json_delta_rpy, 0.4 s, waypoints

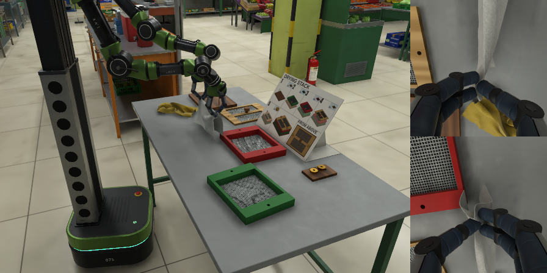R 610 -236 144, -3 -1 -100, -98 -21 4, 0, tips 0 -6 143, 12 8 145, -12 7 145. L 563 -18 145, 4 1 -100, -98 -21 -4, 0, tips 0 7 143, 12 -8 145, -12 -8 145. Base. Camera 417 -1609 746, 9 88 -46, 99 -11 -1

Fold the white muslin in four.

{"right": {"position": {"x": 0.4, "y": -0.2, "z": -0.1}, "thumb": {"thumb_x": 0.0, "thumb_y": 4.3, "thumb_z": -1.8}, "index": {"index_x": 0.0, "index_y": -4.3, "index_z": -1.7}, "middle": {"middle_x": 0.0, "middle_y": -3.2, "middle_z": -1.4}}, "left": {"position": {"x": 0.0, "y": 0.0, "z": -0.1}, "thumb": {"thumb_x": 0.0, "thumb_y": -4.6, "thumb_z": -1.9}, "index": {"index_x": 0.0, "index_y": 3.0, "index_z": -1.2}, "middle": {"middle_x": 0.0, "middle_y": 2.7, "middle_z": -1.5}}, "base": {"forward": 0.0, "left": 0.2, "turn_left": 0.0}}
